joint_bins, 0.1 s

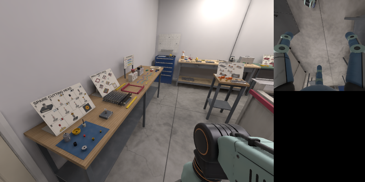R joints -59 6 104 -8 66 -28, 224 359 1113, 0 0 -100, 0 100 0, 142, tips 0 -82 147, 71 41 147, -71 41 147. Torso joints 269. Base. Head 65 26. Camera 11 295 1550, 38 82 -44, 91 -42 0

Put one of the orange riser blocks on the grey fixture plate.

128 128 128 128 128 128 255 128 128 128 128 128 128 128 128 128 128 128 129 129 128 128
